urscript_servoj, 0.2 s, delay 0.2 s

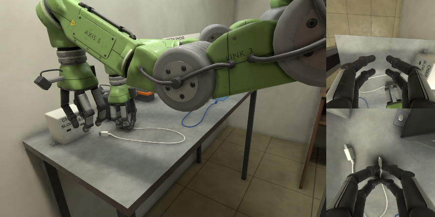R joints -28 13 54 27 140 119 -120, 527 40 17, -4 -2 -100, 31 -95 0, 1, tips 18 -7 146, 18 9 146, -18 5 147, -18 -5 147. L joints 4 -22 80 60 72 -162 -111, 466 226 121, 0 0 -100, 100 1 0, 23, tips 18 20 146, 18 -20 146, -18 -20 147, -18 20 147. Torso joints 743. Base. Camera 26 495 343, 55 -74 -38, -82 -57 -5
servoj([-0.4878, 0.2267, 0.9470, 0.4703, 2.4421, 2.0729, -2.0981]) # right
rq_move(253) # right
set_thumb([0.018, -0.007, 0.146]) # right
set_index([0.018, 0.009, 0.146]) # right
set_middle([-0.018, 0.005, 0.147]) # right
set_ring([-0.018, -0.005, 0.147]) # right
servoj([0.0730, -0.3897, 1.4013, 1.0395, 1.2611, -2.8228, -1.9438]) # left
rq_move(208) # left
set_thumb([0.018, 0.020, 0.146]) # left
set_index([0.018, -0.020, 0.146]) # left
set_middle([-0.018, -0.020, 0.147]) # left
set_ring([-0.018, 0.020, 0.147]) # left
set_torso([0.743])
set_base([0.000, 0.000, 0.0000])

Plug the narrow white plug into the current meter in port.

servoj([-0.4925, 0.1671, 0.9930, 0.4933, 2.4292, 2.0971, -2.1074]) # right
rq_move(226) # right
set_thumb([0.018, -0.018, 0.146]) # right
set_index([0.018, 0.018, 0.146]) # right
set_middle([-0.018, 0.017, 0.146]) # right
set_ring([-0.018, -0.017, 0.146]) # right
servoj([0.0726, -0.3872, 1.3983, 1.0401, 1.2595, -2.8218, -1.9446]) # left
set_thumb([0.018, 0.020, 0.147]) # left
